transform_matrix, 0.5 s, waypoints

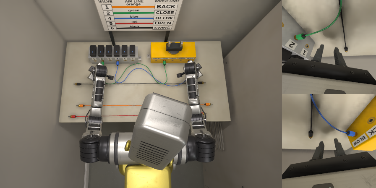R 508 -330 899, 26 -42 -87, 85 52 1, 34. L 496 326 899, 26 42 -87, -85 52 -1, 34. Base. Camera 76 23 2001, 25 0 -97, 0 -100 0
right matrix: -0.447 0.854 0.265 0.508 0.742 0.519 -0.424 -0.330 -0.500 0.007 -0.866 0.899; gripper: 0.034
left matrix: -0.451 -0.853 0.264 0.496 -0.742 0.523 0.421 0.326 -0.496 -0.006 -0.868 0.899; gripper: 0.034
base: 0.000 0.000 0.000

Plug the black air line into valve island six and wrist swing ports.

right matrix: 0.006 1.000 -0.002 0.453 0.873 -0.006 -0.488 -0.358 -0.488 0.001 -0.873 0.864
left matrix: 0.005 -1.000 -0.002 0.449 -0.869 -0.006 0.495 0.425 -0.495 -0.001 -0.869 0.864
